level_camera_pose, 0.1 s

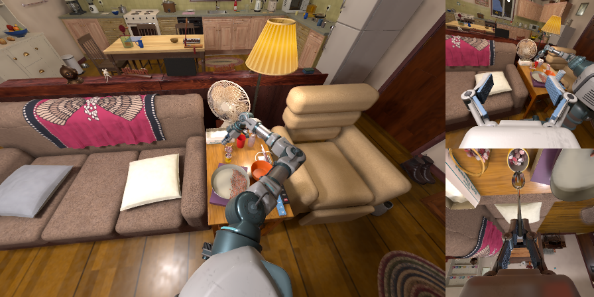R 11 706 641, -55 83 -6, 9 0 -100, 8. L -478 383 -129, 25 7 97, 96 -17 -24, 96. Base. Head -72 50. Camera 914, 0 77 64, 100 0 0
R503676410445583494509500400008 L381596218525507597596483476096 B500500500 E500500

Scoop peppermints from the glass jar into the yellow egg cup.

R501671414451587496507499400000 L380596218525507597596483476096 E501500
